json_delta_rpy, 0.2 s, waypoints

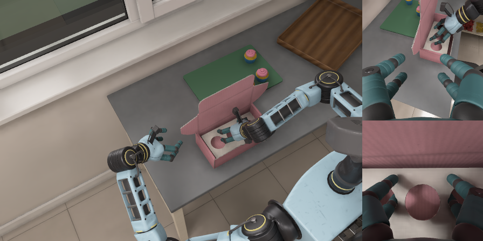R 474 -11 833, 57 -1 -82, -10 -99 -6, 78, tips 19 -47 131, 19 47 131, -19 47 131, -19 -48 131. L 493 256 1021, 16 -76 -63, -98 -21 0, 55, tips 19 36 131, 19 -36 131, -19 -36 131, -19 36 131. Base. Camera 4 474 2031, 45 -25 -86, -58 -82 -6

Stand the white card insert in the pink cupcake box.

{"right": {"position": {"x": -0.5, "y": 2.8, "z": -24.0}, "rotation": {"roll": -2.9, "pitch": 0.0, "yaw": 0.0}, "index": {"index_x": 0.0, "index_y": 0.0, "index_z": -1.0}, "middle": {"middle_x": 0.0, "middle_y": -24.4, "middle_z": -1.7}, "ring": {"ring_x": 0.0, "ring_y": 25.0, "ring_z": -1.0}}, "left": {"position": {"x": -0.2, "y": -0.4, "z": 0.2}, "rotation": {"roll": -0.2, "pitch": 0.1, "yaw": 0.4}, "thumb": {"thumb_x": 0.0, "thumb_y": -0.1, "thumb_z": 0.1}, "index": {"index_x": 0.0, "index_y": -0.3, "index_z": 0.0}, "middle": {"middle_x": 0.0, "middle_y": -0.4, "middle_z": 0.0}, "ring": {"ring_x": 0.0, "ring_y": 0.5, "ring_z": 0.1}}, "base": {"forward": -0.2, "left": 0.0, "turn_left": 0.0}}
